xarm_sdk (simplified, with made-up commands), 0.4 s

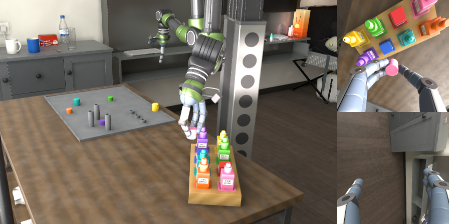R 225 -539 120, 26 -58 -77, 31 -71 63, 126, tips 0 -75 146, 12 74 147, -12 74 147. L 232 658 139, -1 -2 -100, 67 74 -2, 19, tips 0 18 145, 12 -18 147, -12 -18 147. Base. Camera 430 1627 574, -12 -92 -36, -99 12 2
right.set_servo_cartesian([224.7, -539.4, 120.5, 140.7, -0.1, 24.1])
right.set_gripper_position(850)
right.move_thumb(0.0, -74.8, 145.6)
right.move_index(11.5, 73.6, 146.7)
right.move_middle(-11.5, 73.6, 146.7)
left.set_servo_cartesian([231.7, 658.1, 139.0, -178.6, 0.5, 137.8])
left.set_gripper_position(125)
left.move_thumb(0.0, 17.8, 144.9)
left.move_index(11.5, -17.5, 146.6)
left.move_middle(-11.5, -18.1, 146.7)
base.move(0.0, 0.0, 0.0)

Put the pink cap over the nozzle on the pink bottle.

right.set_servo_cartesian([224.7, -539.0, 120.7, 140.7, -0.1, 24.0])
left.set_servo_cartesian([176.1, 775.5, 159.0, -178.9, 0.1, 153.8])
left.set_gripper_position(27)
left.move_thumb(0.0, 7.1, 141.1)
left.move_index(11.5, -9.2, 143.8)
left.move_middle(-11.5, -9.7, 144.1)
base.move(-0.1, 0.0, 0.0)
